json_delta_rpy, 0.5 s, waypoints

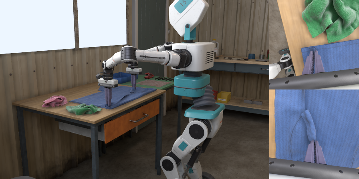R 599 -150 836, 1 0 -100, 100 0 1, 4. L 490 346 829, 1 0 -100, 100 0 1, 5. Base. Camera -550 1701 1303, 51 -83 -22, -85 -52 0

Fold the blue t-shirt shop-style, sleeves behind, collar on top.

{"right": {"position": {"x": 2.3, "y": 0.4, "z": -12.7}, "rotation": {"roll": 0.0, "pitch": -0.1, "yaw": 0.1}, "grip": 0.01}, "left": {"position": {"x": 0.9, "y": 0.5, "z": -5.0}, "grip": 0.05}}
